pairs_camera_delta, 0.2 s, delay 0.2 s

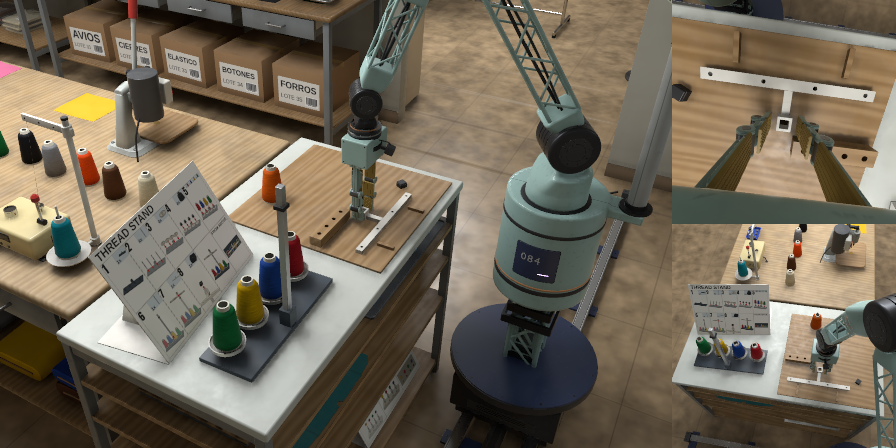R 77 -49 1981, 0 81 58, -49 51 -71, 50. Camera 1155, 0 -81 -58

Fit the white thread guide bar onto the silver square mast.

position x=+0 y=+2 z=+1 rotation rx=+0.0 ry=-0.1 rz=+0.1
